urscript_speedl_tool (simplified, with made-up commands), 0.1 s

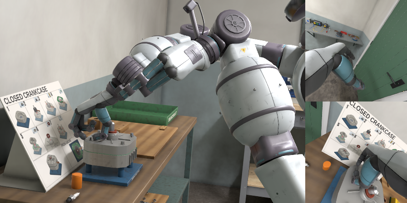R -174 399 1501, 1 100 1, -97 1 23, 9, tips 24 37 133, 26 79 135, 9 55 92. L -34 149 997, -78 61 14, 14 -4 99, 68, tips 21 2 153, 21 -118 155, 9 -54 93. Base. Camera 1380, 1 17 99, 100 -7 0

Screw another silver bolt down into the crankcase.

right: speedl(in_tool([0.002, -0.003, -0.001, -0.08, -0.01, -0.36]), a=5)
right: rq_move(245)
right: set_thumb([-0.001, 0.039, 0.000])
right: set_index([0.010, -0.030, 0.000])
right: set_middle([0.000, 0.000, 0.000])
left: speedl(in_tool([0.000, 0.000, 0.000, 0.00, 0.00, 0.00]), a=5)
left: rq_move(110)
left: set_thumb([0.000, 0.000, 0.000])
left: set_index([0.000, 0.000, 0.000])
left: set_middle([0.000, 0.000, 0.000])
set_base([0.000, 0.000, 0.00])
